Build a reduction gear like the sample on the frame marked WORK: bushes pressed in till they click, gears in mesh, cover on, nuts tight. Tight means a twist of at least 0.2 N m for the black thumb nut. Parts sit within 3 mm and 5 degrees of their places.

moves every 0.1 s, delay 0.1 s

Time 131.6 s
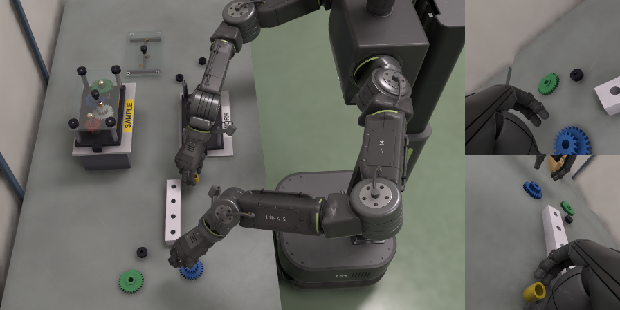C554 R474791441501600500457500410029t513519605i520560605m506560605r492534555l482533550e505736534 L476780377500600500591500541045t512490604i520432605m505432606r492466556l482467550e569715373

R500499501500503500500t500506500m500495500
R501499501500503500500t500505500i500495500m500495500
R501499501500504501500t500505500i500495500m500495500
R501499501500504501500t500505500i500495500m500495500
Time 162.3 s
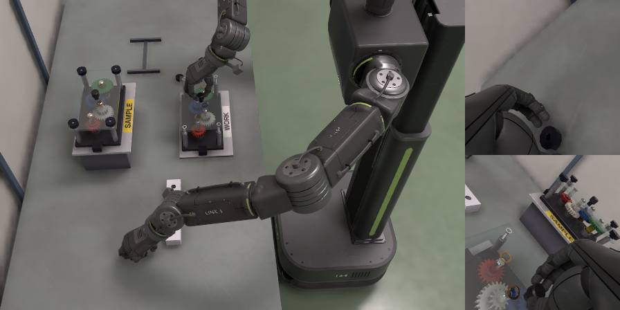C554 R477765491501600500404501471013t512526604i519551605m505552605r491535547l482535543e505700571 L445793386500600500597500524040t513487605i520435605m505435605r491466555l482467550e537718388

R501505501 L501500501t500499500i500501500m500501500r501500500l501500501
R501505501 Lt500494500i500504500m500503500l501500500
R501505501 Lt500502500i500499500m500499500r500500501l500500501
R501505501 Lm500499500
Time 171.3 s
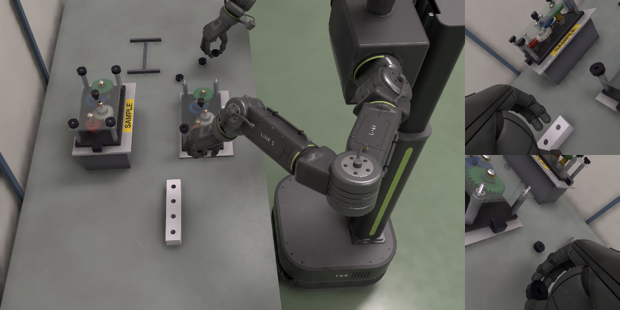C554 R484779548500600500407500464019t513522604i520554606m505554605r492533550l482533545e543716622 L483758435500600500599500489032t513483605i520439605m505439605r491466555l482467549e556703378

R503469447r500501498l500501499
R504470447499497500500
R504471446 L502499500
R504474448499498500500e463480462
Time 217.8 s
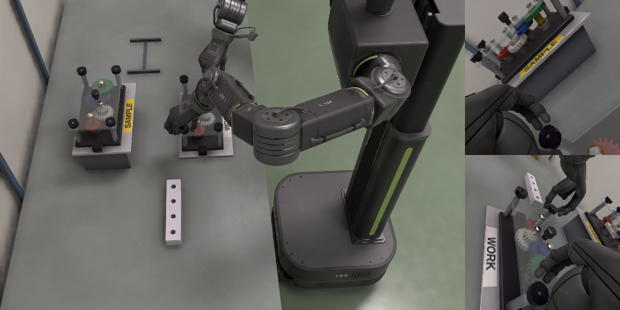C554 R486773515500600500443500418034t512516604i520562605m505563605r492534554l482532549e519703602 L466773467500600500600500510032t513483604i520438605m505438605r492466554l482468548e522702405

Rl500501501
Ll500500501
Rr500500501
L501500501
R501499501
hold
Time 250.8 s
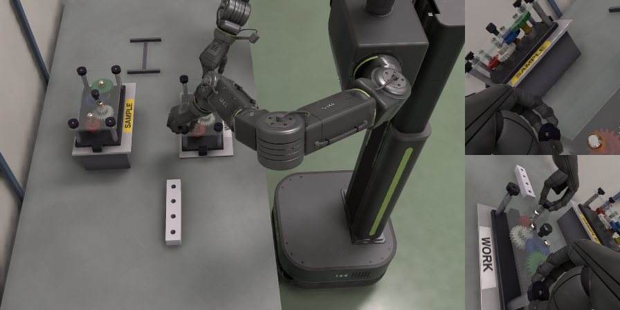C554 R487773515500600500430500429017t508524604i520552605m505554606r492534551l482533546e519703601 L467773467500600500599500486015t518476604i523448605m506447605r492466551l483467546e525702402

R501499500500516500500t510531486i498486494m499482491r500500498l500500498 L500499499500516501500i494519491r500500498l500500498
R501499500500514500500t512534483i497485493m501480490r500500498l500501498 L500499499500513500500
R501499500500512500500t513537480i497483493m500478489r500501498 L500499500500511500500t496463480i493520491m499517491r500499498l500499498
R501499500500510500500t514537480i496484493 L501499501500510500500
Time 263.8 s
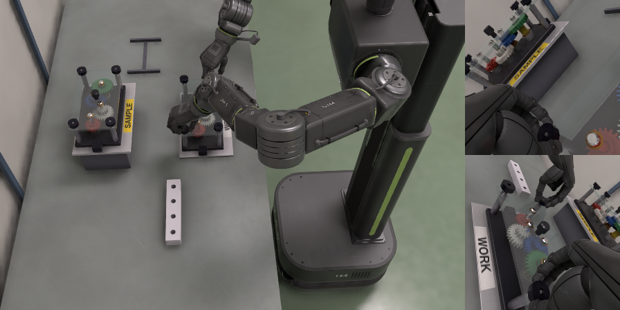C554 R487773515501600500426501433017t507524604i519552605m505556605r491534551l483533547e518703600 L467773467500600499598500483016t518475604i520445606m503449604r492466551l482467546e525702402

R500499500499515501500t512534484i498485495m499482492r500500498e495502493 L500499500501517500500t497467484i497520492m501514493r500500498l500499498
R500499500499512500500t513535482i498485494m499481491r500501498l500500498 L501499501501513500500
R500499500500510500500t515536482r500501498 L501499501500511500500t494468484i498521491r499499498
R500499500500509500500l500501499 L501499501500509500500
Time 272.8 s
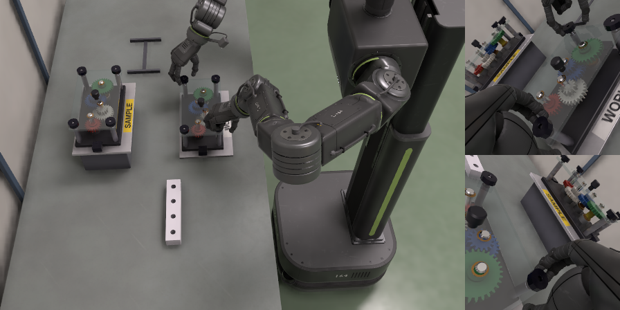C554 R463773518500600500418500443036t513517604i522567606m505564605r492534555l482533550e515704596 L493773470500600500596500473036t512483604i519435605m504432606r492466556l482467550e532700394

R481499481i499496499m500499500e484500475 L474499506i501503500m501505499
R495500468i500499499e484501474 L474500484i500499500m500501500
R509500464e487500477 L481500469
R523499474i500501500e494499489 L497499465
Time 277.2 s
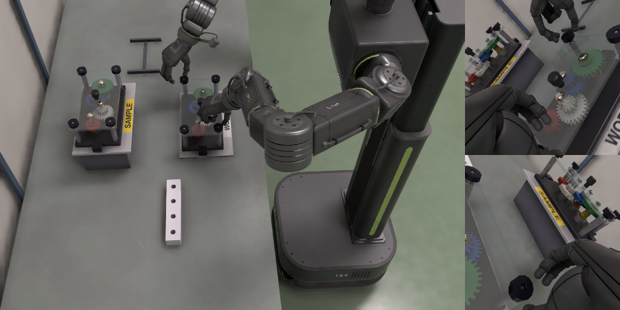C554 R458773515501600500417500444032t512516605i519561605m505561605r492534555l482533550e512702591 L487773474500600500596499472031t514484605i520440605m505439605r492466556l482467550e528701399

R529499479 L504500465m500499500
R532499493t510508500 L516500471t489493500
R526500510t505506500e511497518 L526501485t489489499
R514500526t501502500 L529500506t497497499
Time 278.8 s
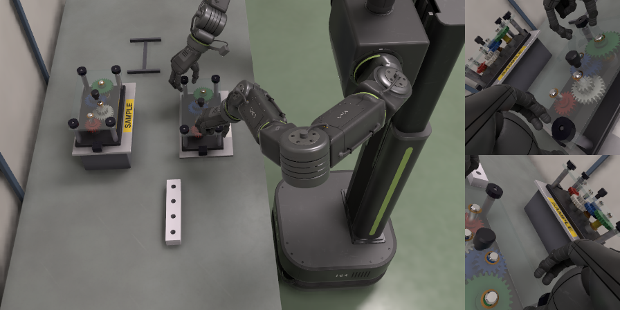C554 R467773509500600500417500444032t513517605i520562605m505562605r492534555l482533550e511702589 L489773463500600501596500473032t512483605i520439605m505438605r492466556l482467550e536702390

R500500535t499500500e515500524 L526499525t500499500
R485499532e510499515 L514499535t502501500
R473500524m498491499e502500503 L501500539i502508499
R472500509i498495500m499489499e493499489 L489500531i501513499
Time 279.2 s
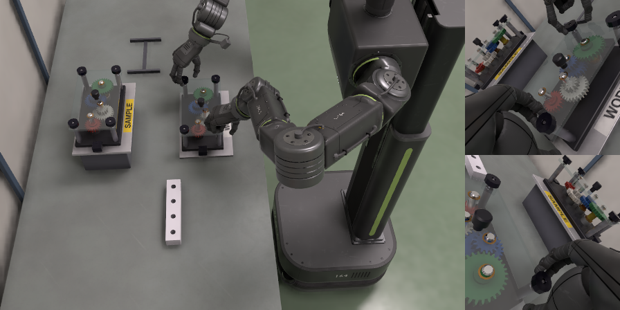C554 R464773518500600500418500443036t513517605i521567606m505564605r492534555l482533550e515701595 L493773470500600500596500473037t512483604i520435606m504431606r492466556l482467550e531701396

R477499490i498493500m500497500 L478499515m501508499
R488499474i500498500 L473499494i500501500
R502500465m500502500 L476500475i500499500m500501500
R517500468 L489500466
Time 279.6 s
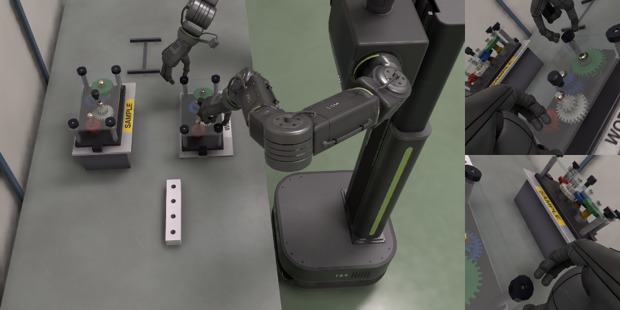C554 R458773514501600500417501444034t508514605i520561606m505561605r492534555l482533550e511701588 L486773473501600500596499472033t518485604i520440605m505439605r492466556l482467550e529701398

R529499479 L503500465i500499500m500499500
R532499493t510508500 L516500471t489493500e523502478
R526500510t506507500 L525500485t489489499
R514500526t502502500e515499525 L529500506t497497500
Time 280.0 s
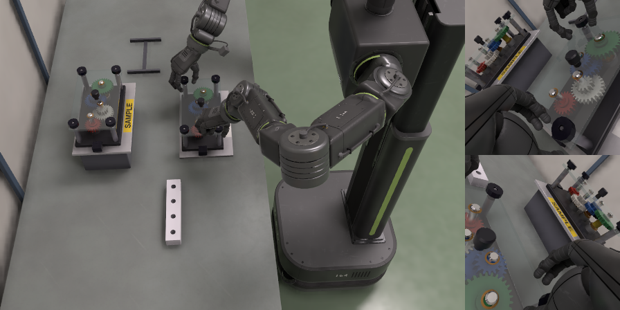C554 R467773509500600500417500444032t513517604i520561606m505562605r492534555l482533550e511702589 L489773463500600501596500473032t513483604i520439605m505438605r492466556l482467550e536702390

R500499535t499500500e515497523 L526499525t499500500
R485499532t499499500e509498513 L514499534
R474500524m498491499e502498502 L501499538t501501500i501508500
R472500509m498489498 L489499531i501513499
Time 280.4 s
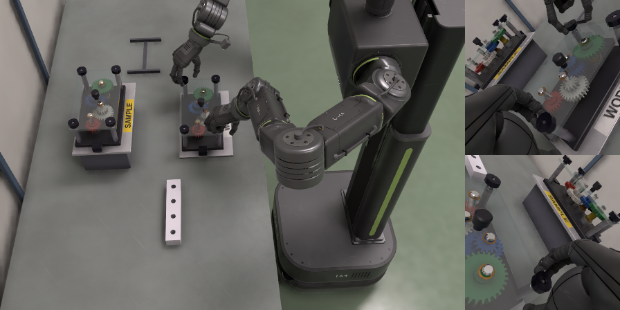C554 R465773517500600500418500443037t513518605i522568606m506566606r492534555l482533550e514701595 L493773468499600500597501474038t512483604i520430606m503434606r492466556l482467550e533701393

R477499491i498493499m500497499 L478499517t501500500m502507499
R487499474i499498500 L473500495i501501500
R502500465m500502501 L476500475m500501500
R517500468i500501500 L489500466e519500479
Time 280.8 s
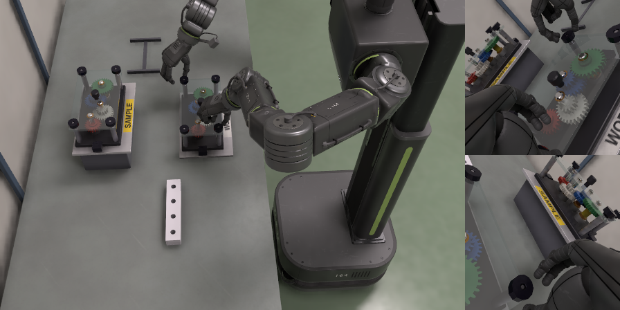C554 R458773514501600500417501444034t509514604i520561606m505561605r492534555l482533550e511701588 L486773473501600500596499472033t518485605i520439605m505439605r492466556l482467550e529701398

R529498478m500501500 L504499464i500499500e525499475
R532499493t510508501 L517500471e524501476
R526500509t506506500 L525500483t486491500e517503484
R514500525t501502500 L529500505t495496499e502502498
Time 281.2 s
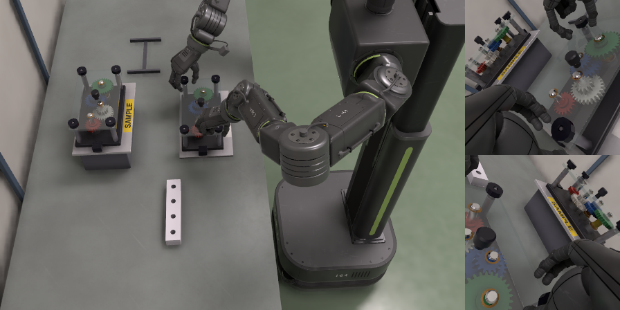C554 R466773509500600500417500444032t513517605i520562605m505562605r492534555l482533550e510701587 L488773464500600500596500473033t514484605i520439605m505439605r492466556l482467550e535701392

R499499535 L525499525t499499500
R485499532t499499500e510498515 L513499535
R474500524t499499500m498492499e502497502 L501499540i502506500
R473500510m498490499e493499489 L489499533i502514499
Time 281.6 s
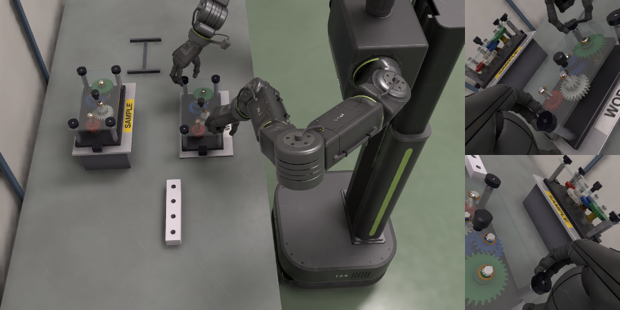C554 R465773516500600500418500443036t513518605i522567606m506566606r492534555l482533550e514701594 L493773468500600500597500474036t512482604i519430606m502437605r492466556l482467550e533702393

R477499492i498494500m500497500e486499477 L479499519
R488499474i499498500e483500472 L474500495i500501500
R502499464m500501500e485500474 L476500475
R517500467i500501500m500501500e491499483 L489500465
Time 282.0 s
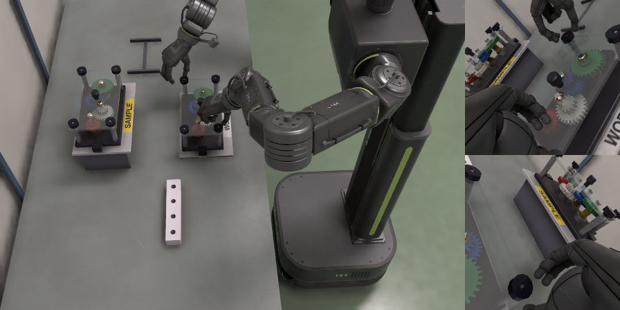C554 R458773515501600500417500444031t512517605i519561606m505560605r492534555l482533550e512700590 L487773474500600500596500472031t513483605i520440605m505438605r492466556l482467550e528701399

R529499479m500501500 L503500464i500499500
R532499493t510508500 L516500470t490496500
R526499510 L525500484t490491499
R514500525t501502500 L529500506t496497499
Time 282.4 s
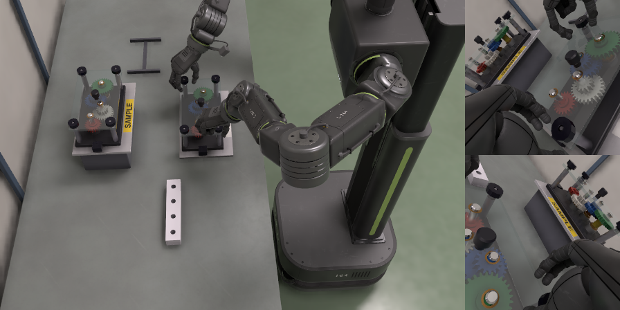C554 R466773509500600500417500444032t513517605i519562606m505561605r492534555l482533550e510700587 L488773463500600500596500473033t515485605i520439605m505439605r492466556l482467550e535702392

R499500535 L526499525t498499500e486498513
R485500532t499499500 L514499535
R473500524m498492499 L501499539i503507500
R479500510i499496499m498490498 L493499528i503514499
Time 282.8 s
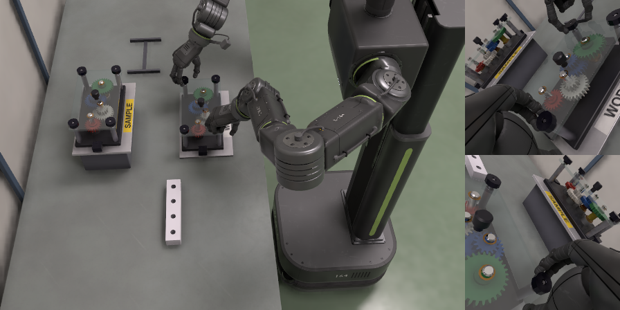C554 R465773516500600500418500443037t513517605i521567606m506566606r492534555l482533550e514700594 L493773468499600500597501475037t512483604i519429606m502438605r492466556l482467550e533702393

R495499492i499494499m499497499e490498483 L490499506i501509499
R507499481i500498500 L490499486i500502500m502503500
R508499481m500501500 L494500480i500498500m501501500
R505499488
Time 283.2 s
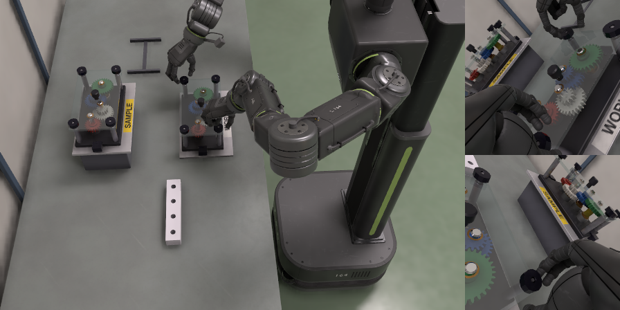C554 R463773516500600500417500444032t513517604i520562605m505561605r492534555l482533550e513700592 L490773471500600500596500473031t512483605i520440605m506439605r492466556l482467550e530702396

Lm500499500
L500499502
Lm499499500
hold
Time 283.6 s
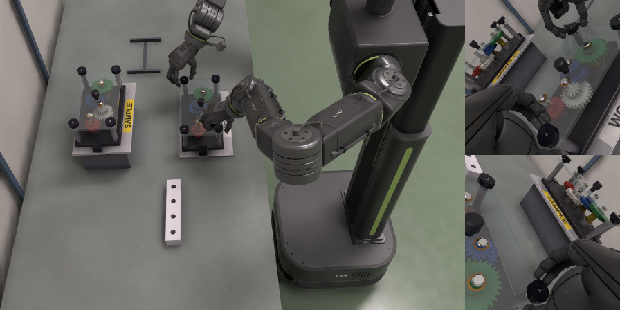C554 R463773514500600500417500444032t513517604i520561606m505561605r492534555l482533550e512700590 L489773469500600500596500473032t512483605i520438605m506438605r492466556l482467550e532702394

R501499500
hold
R501499500
R501499500
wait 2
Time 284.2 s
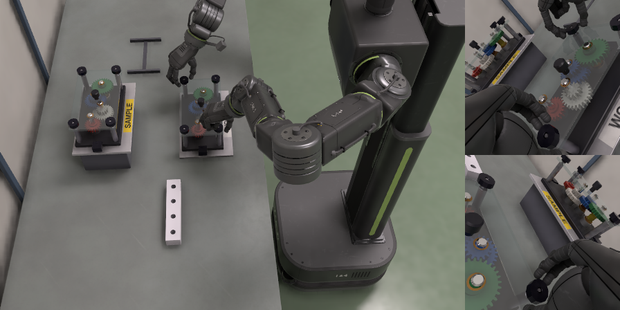C554 R463773514500600500417500444032t513517604i520561606m505561605r492534555l482533550e512700590 L489773469500600500596500473032t512483605i520438605m505438605r492466556l482467550e532702394

R501499500500508500500t500505500i500494500m501496501 L501499499500505500500t500495500i499504500m500505500
R501499500500515500500 L501499499500509500500
R501499500500518500500i500494500m500496500 L501499499500509500500t500495500m500505500
R501499499500515500500t500504500i500494500m500494500 Lt500495500i500504500m500505500
R501499500500510500500t500504500i500499500m500494500 Lt500495500m500505500
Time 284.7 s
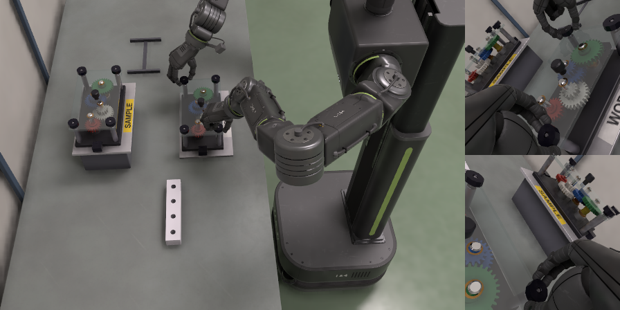C554 R463773514500600500410500456023t513521604i520556606m505557605r492534555l482533550e511700589 L490773469500600500594500465023t513478605i520442605m505443605r492466556l482467550e533702393

R501500500t500499500 Lt500501500i500501501m500505500
Rt502514496i499491497m500494497r500500499l500500499 Lt500492498i500503500m500503499
R501500500500502500500t503526490i498484495m499489494r500500497l500500498 L501500500500501500500t502477491i499510497m500510495r500500498l500500498
R501500500500506500500t504531487i497483494m499486493 L501500500500506500500t503470487i498514495m500513493e501496500
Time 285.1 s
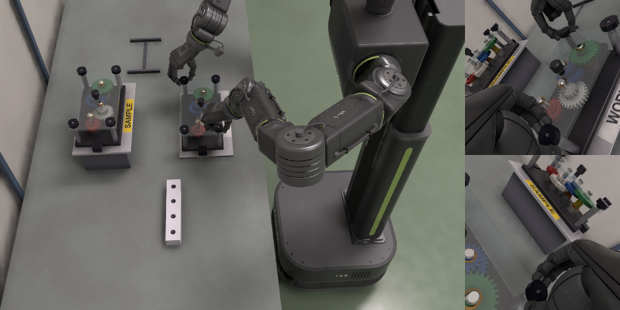C554 R463773514501600500407500462020t512522604i520555606m506555606r492534555l482533550e511701588 L489773469500600500593500464021t513478605i520443606m505446606r492466556l482467550e533702393

R501499500500512501500t503528489i497485495m499488494l501500498 L501499500500512500500r500500497l501500498
R501499500500518501500i497484494m499487494r500500498l501500498 L500499500500519500500t503471488i498514495m499514494l501500498
R501499500500523500500t505529488r500500498e493499485 L500499500500523500500r500500498
R501499500500523500500m500486494r500500498l500500498 L500499500500523501500t502470487i498515495r500500498l500500498e507502494
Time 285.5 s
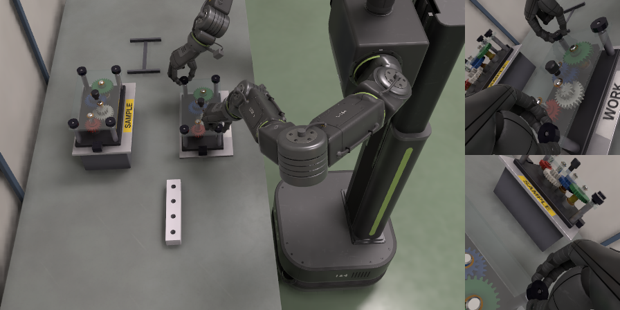C554 R463773513500600500404500473018t511523604i520553605m505554605r492534552l483533548e510701587 L490773469500600500589500454017t514475604i520444605m505447605r492466553l483467548e535700392

R501499500500521500500t507530487i497484494r500500498l500500498 L500499500500521501500t500470486i498516495r500500498l500500498
R501499500500518500500 L500499501500517500500t499469485i498516494m501513494r500500498e503504496
R501499500500515500500t509534484i497483493m499483492r500500498l500500498 L500499501500515500500t498467484i498518494r500500498l500500498
R501499500500512500500t511537481i496481492m499481490 L500499501500512500500t498464481i497520492m501515492r500500498e500504499
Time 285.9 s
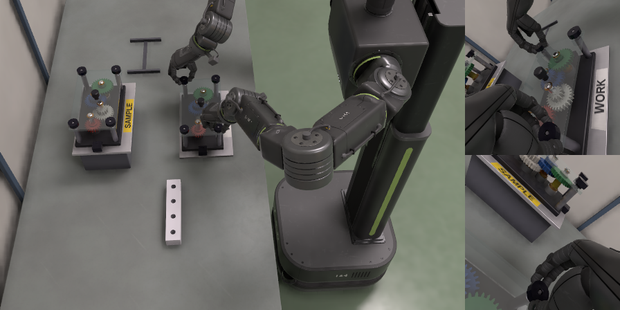C554 R463773513500600499400500499017t508524604i521552605m506555605r492534550l482533545e508701581 L489773468500600500573500432016t518475604i520444605m504449604r492467550l482467546e537701390

R501499500500510500500t512538480r499501498l500501498 L501499501500511500500t497463480i497521492l500499498
R501499500500509500500m497480490 L501499502500509500500r500499498
R502499501500508500500t514539479i498481491 L501499502501508500500t495463479
R502499501500507500500 L502499502500507500500
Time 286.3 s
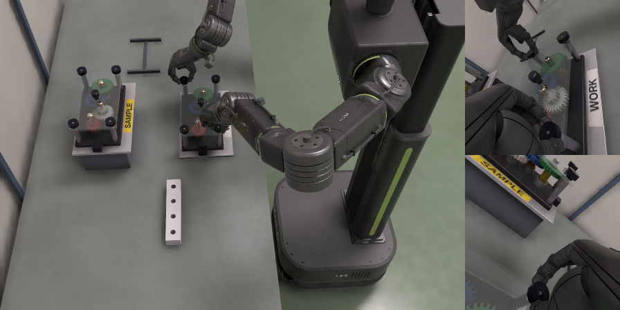C554 R463773513500600499400500510017t507523604i518551605m510555605r492534548l482534543e507701579 L489773468500600500566500425016t520475604i519444605m505449604r492466549l482466544e537701390

R501499502500506500500t515539479i497482492m494479489r500501499l500501500 L502499502500506500500
R501499500500506500500t515538479m494478488e498496491 L502499502500506500500t494463480r499499499l500499499
R501499500500505500500 L502499502500506500500
R501499501500504500500m498479489r500501500 Lt493463480
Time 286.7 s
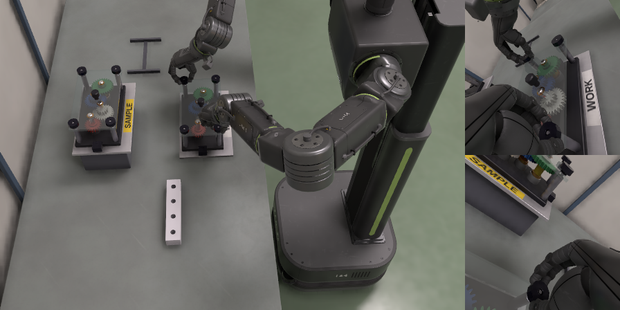C554 R463773513500600499401500517017t508524604i520551605m507555605r491535547l482535543e506701578 L489773468500600500560500420016t519475604i519444605m505449604r492466547l482466543e537701390

L502499502
Rt514539478m500481490 Lt492463480r500499500
Ri500479491m504485492
Rt502533481m505484492 Lt491463479m499514493
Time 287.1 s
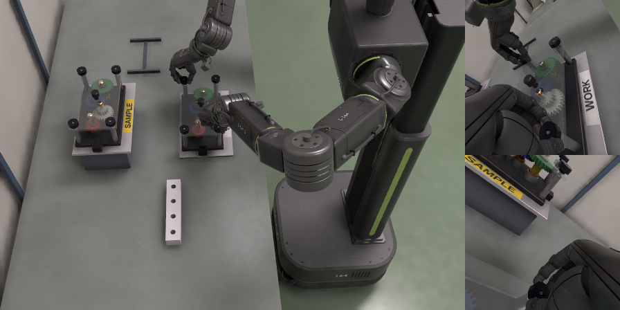C554 R463773513500600499402500520012t519527603i517552605m499552604r492536547l482535543e506700576 L489773468500600500558500418016t519475604i519444605m505449604r491465547l482465543e537701390

Rt494506498i501481492m504485493 L503499503500501501500
Rt493499504 Lt513479488i497520492m499514493
Rt494500503i502482492m502488494 L506498498t513484492m499517492
Rt493502500i500480491m502487493 Lm500518491
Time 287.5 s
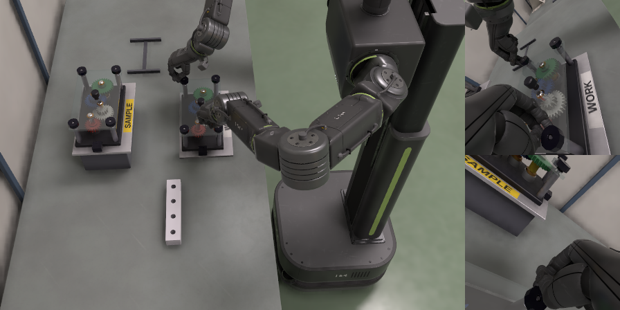C554 R461773514500600499402500521000t525556590i516547604m502545602r492536547l482535543e506699577 L488773470500600500557500418000t503453595i518450604m504450604r491464547l482465542e537701390

Rt496502500 L505499497t511487493
R508499498500501500500t494492506i500488495m500494497r500500501l500500501 L505499497500501500500t508499500i501511496m498512494r500500501l500500501
R508499498500502500500t490474512i501504500m500507501r500499503l500499502 L505500497500502500500t505518507i502498500m499499498r500501503l501501505
R508499497501502500500t490462513i502515500m500515502r500499505l501498506 Lt504531509i503489501m500490500r500502507l501503505
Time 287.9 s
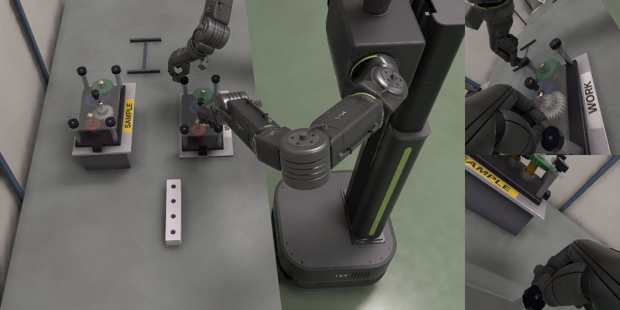C554 R461773514500600499402500521000t527555591i518547605m505546603r492536547l482535543e506699577 L488773470500600500557500418000t506451595i517450604m505449606r491464547l482465543e537701390

R507499498501502500500t490463512i501516500m501515502r500499504e498498493 L506500497500502499500t504533509i502488501r500501505l501502506
R506499498500502500500t489464510m501511501e499495493 L506500497500503499500t505539510i501489501
R508500499500502500500t487461509i500505500m500504500r500500502e499494492 Lt507543509i500496500m500497500r500500502
R509500499500502500500t485456508i501500500l500500501e499494492 L509501496500502500500t510547507l500500501
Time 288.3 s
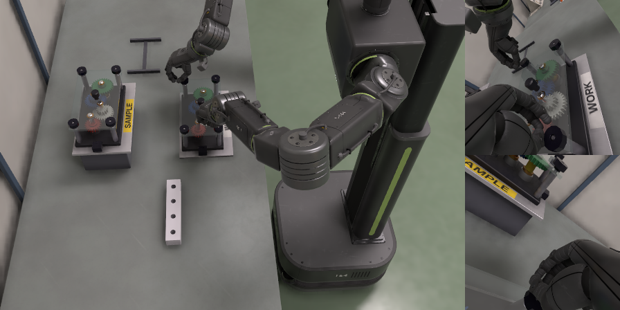C554 R461773514500600499403500524005t524544596i519562605m505562605r492535552l482533549e506698575 L487773470500600500554500416004t506456596i520439605m505439606r492466553l482468549e537700390

R509500499501502499500t482451506i500499500m500499500r500500502e499494492 L509502496499502500500t513550506i500501500r500500502
R509501499501502499500t480447504e499497493 L509505496499502499500t515547503
R510501499500497499500t478448503i500499500 L504502499500500500500t509514500r500500501
R511502501500480499500t478450502r500499501 L503499501500488500500t499486501e499509499
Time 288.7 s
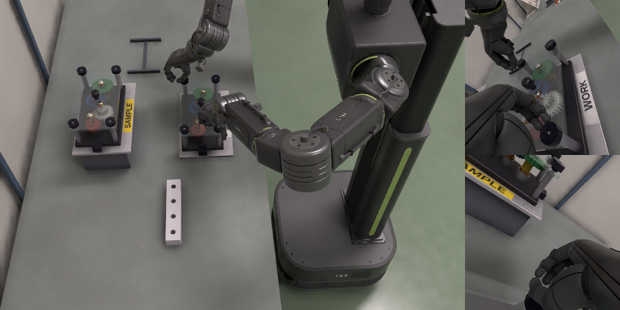C554 R461772513499600500404499527009t521541598i520563605m505562605r492535554l482533550e506696573 L489773468500600500552500415051t517502604i520438605m505439605r492466555l482468550e537701390

R512502502500462499500t478451501e509507532 L504499502499476500500t495478502
R512502503500448499500t477451501e512509538 L504499502499466500500t496482500
R512502504500446500500e513507536 L503499502500464501500t497491499
R512501506500461500500t477450502 L503498502500474502500e495512502
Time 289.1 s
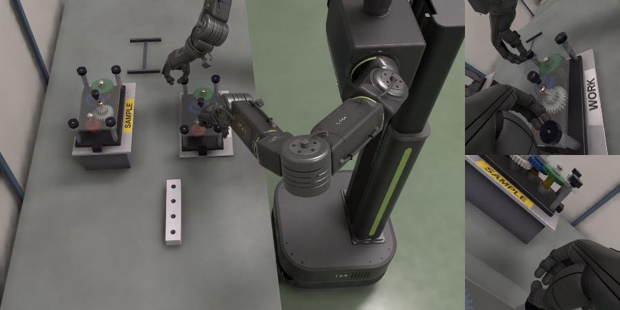C554 R460772511500600500401500488008t517541597i520562605m505562605r492534555l482533550e509697582 L489773468501600500572499430034t514486605i520438605m505439605r492466555l482468550e537703389

R511501507500478500500t479450502 L502498503500485502500
Rt480450502 Lt499499500
Rt482450502
Rt483451502
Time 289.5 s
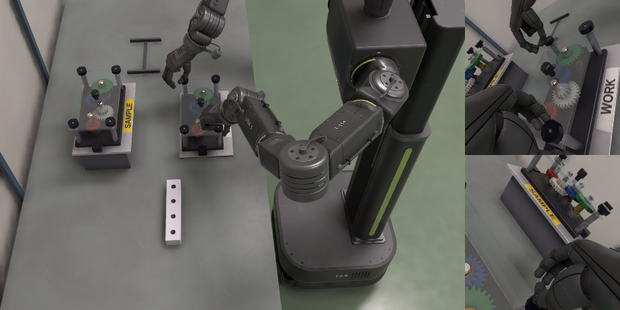C554 R461772511500600500408500462007t513542598i520562605m505562605r492534555l482533550e510697585 L488773468500600501583500444032t513484604i520438605m505439605r492466555l482468550e537706389

Rt486456504 Lt500501500i500501500
R512502513500496500500t495477507i500496500m500495500 L505498505500498500500t500496500i500505500m500505500
R515503519500489500500t497481507 L507498507500495500500
R515502519500486500500t496482508i500496500m500495500e509508520 L507498508500495500500i500505500m500505500
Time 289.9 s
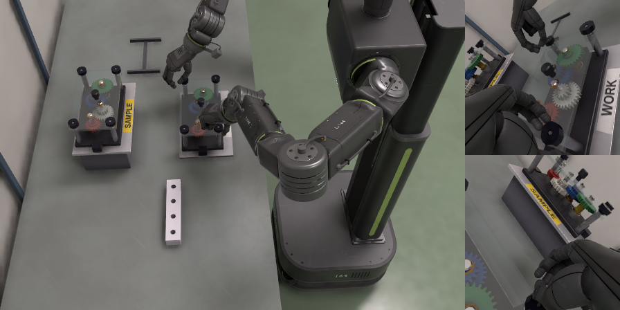C554 R462773512500600499409500459000t517548596i520560605m505559605r492534555l482533550e512697588 L489773468500600501584500445029t513482604i520441605m505441605r492466555l482468550e536706390

R512500515500489500500t494480510i500496500m500495500e507510517 L506498506499496500500t500496500i500505500m500505500
Rt491478512i500495500m500495500e504509511 L504498504t500496500i500505500m500505500
Rt491478513m500495500 Lt500501500i500505500m500505500
Rt491478513i499499500m500500499 Lt501493498i499504498m500504498
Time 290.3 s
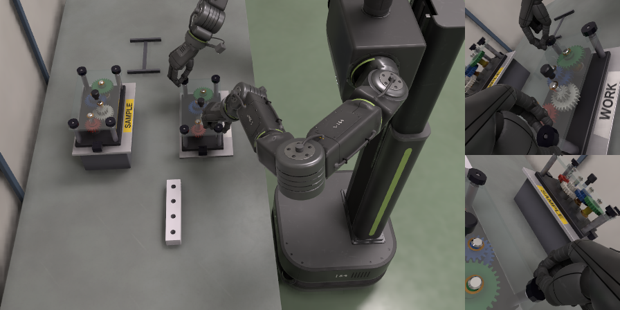C554 R463774514500600500414500449000t522557591i520560606m505555606r492534555l482533550e513699591 L489773469500600500586500449021t513479604i520445606m505445606r492466555l482468550e535706390

Rt491479513m500500499 Lt502477492i498511496m500511495r500500498l500499498
R508499508499503500500i499496499m500497499 L504499503500504500500t504464484i497517493m499517491l501500498
R507498507499509500500t492486508i499487497m499489496r500500499l500500499 L503498502500510501500t505462481i497519492m499519490r500500497
R506499506500516500500t494497501i498479494m499481492r500500497l500500498 L502498502500517500500i497520492m499520489l501500498
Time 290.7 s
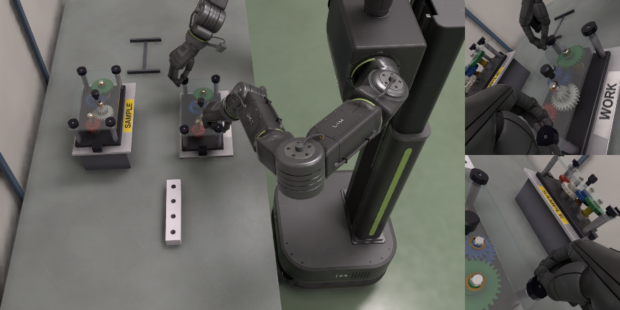C554 R464774515500600500413500450000t522560592i520563606m506557606r492534555l482533550e513700592 L490773469500600500585500447017t512477604i520447605m505446605r492466554l482467548e536706390

R506499506500522500500t495504495i497474492m499477489 L502498502500522500500m500520490r500500498
R506498506500524501500l501500498 L502498503500523500500m500519490r500500498l500500498
R506500504499522500500r500500498l501501498 L502498503500522500500t502464481r500500498l500500498e500491502
R505501501500519500500m501492496r500500498 L502499503500519500500
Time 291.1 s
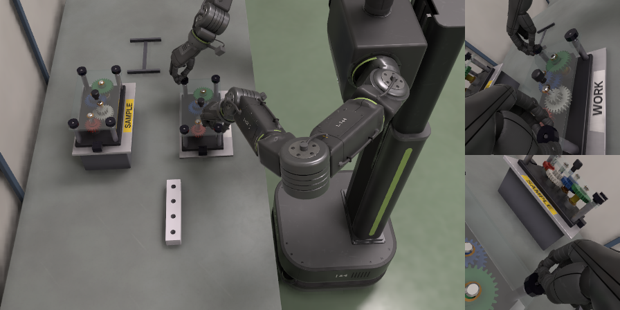C554 R464773516500600500405500469000t520559592i521561606m503543601r492534553l482533548e512701590 L489773469501600500572500431016t515477604i520448605m504448605r492466552l483467547e537705389

R504500502500516500500i496475492m501499501r500500498l500500498 L502499502500516501500r500500498l500500498
R504500502500513500500t498506496m500502502r500500498l500500498 L501499501500513501500t498470487i497513495m498515493r500500498
R503501502500511500500m500501501r500500498e495500490 L501498501500511501500t497471487i498511495l500499498
R504501500500509500500m500499500r500500498l500500498 L501498501500509500500t497467485i498513495m498516493r500499498
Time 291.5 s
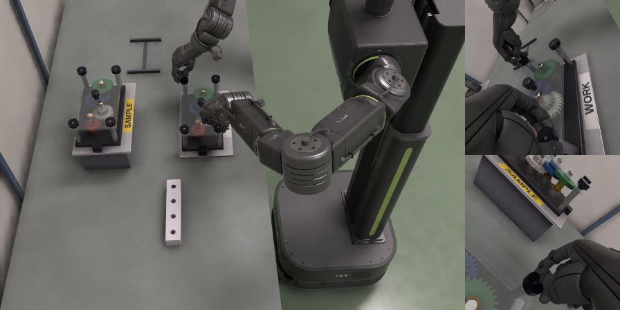C554 R464773516500600499401500488000t518559592i520560606m504536597r492534550l482534545e510701587 L490773470500600500558500418016t517477604i520450605m507447605r492466549l482467544e537703390

R503501500501508500500t499507495i497475491r500501498l500501498 L501499501500508500500t498464482i498515493m498517491
R503501501500507500500 L501499501500507500500t498463480i497516493m498518490l500499499
R503501500500506499500 L501499501500507500500t497463480r500499499
R503501500500506499500r500501499 L501499501500507500500t496463480i496514494m498518491
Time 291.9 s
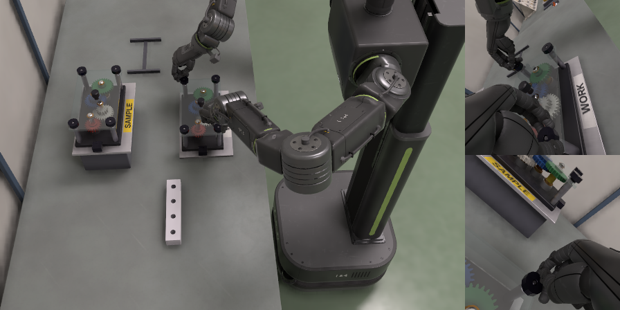C554 R464773516500600499400500498000t517559592i518560606m504536598r492534548l482534543e509701585 L490773470500600500550500413015t518477604i521450604m506448605r492465548l482466543e537703390

R503501500500506499500 L500499501500506500500
R503501500500505500500 L499498501500505500500t496465481m503519490r499499500l500499500
Rr499501500
hold
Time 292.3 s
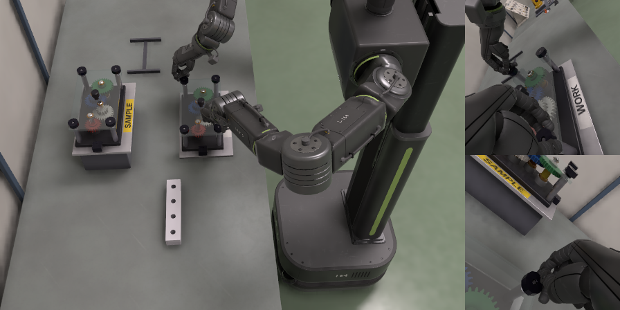C554 R464773516500600499400500505000t517559592i518560605m504535598r492535547l482535543e508701583 L490773470500600500543500409013t517475604i520452604m505447605r492464547l482465542e536704390

hold
hold
Rt500506495 Lt498474489i499508497m500515493
R502501500500501499500t498494503i500481495m500507503r500500501l500500501 L497499499500501501500t498492498i500502499m500505498
R502501500500502499500t497473511i501493499m501518507r500499503l500499503 L498499499500502501500t500501500i500499500m500499500
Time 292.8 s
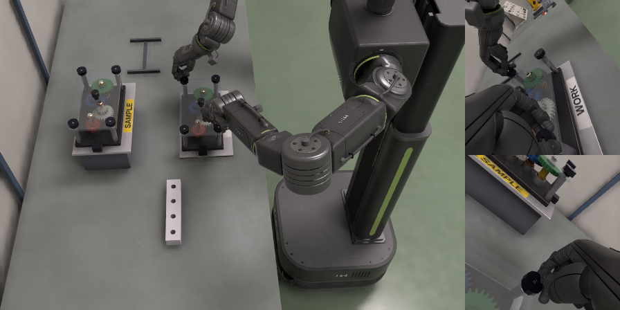C554 R464773516500600499400500506000t517559592i518560605m504535598r491536547l482535543e508701583 L490773470500600500542500409013t517476604i520452604m504447605r491464547l482464543e536704390

Rt496462512i502501500m501521507r500498507l501498506 L498499499500502500500t499501500i499499500
R503501499500502500500t496458512m501521505l500499504 Lt499501499i499499500m500498500
R505502499500502500500t495451511i501503500 L500499500i499499500m500497500
R505504500501503499500t495449509l500500501 Lt496504500i500494500m500494500r500500501l500500501
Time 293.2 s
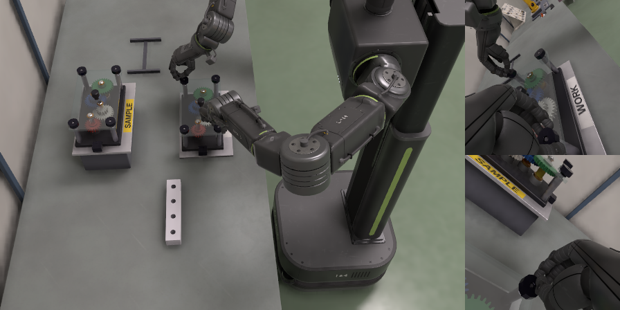C554 R464772516499600499400499509003t516543596i519560605m505558605r491534554l482533548e508701583 L490773470500600500540500408020t519480604i520449605m504445605r491464547l482464543e536704390

Rt495452504r500500502l500500501 Lt495505500i500490500m501494500r500502503l500501503
R503508501501502499500t495455503l501500502 Lt494505500i500490500r500502505l501502504
R505509500500502499500t495457502 Lt496502501i500494501r500501503l501502505
Rt497461501 Lt499500501r500500502
